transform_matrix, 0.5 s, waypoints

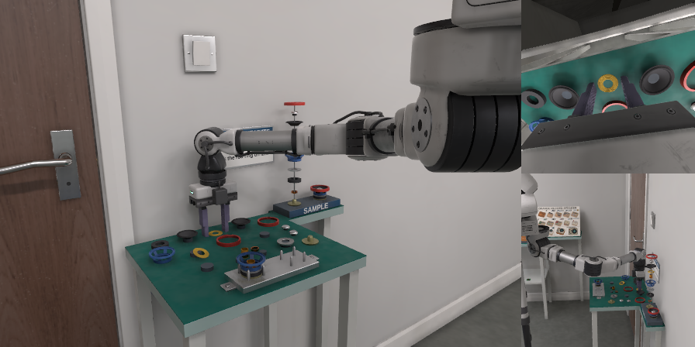R 820 -93 12, 1 -1 -100, -22 -97 1, 45. Base. Camera 121 467 354, 67 -70 -22, -73 -69 -2
matrix: 0.975 -0.222 0.007 0.820 -0.222 -0.975 -0.009 -0.093 0.009 0.007 -1.000 0.012; gripper: 0.045
base: 0.000 0.000 0.000

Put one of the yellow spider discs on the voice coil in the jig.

matrix: 0.975 -0.222 0.009 0.820 -0.222 -0.975 -0.008 -0.093 0.011 0.005 -1.000 0.011; gripper: 0.035
